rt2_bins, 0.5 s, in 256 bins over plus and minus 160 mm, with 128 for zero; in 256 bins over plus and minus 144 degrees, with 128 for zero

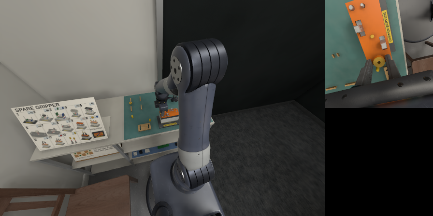R 437 50 132, 0 0 -100, -100 -2 0, 31. Base. Head -13 52. Camera 14 151 732, 60 -15 -79, -23 -97 1

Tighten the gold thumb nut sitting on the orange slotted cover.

0 128 128 128 128 128 184 184 128 128 128 128 128
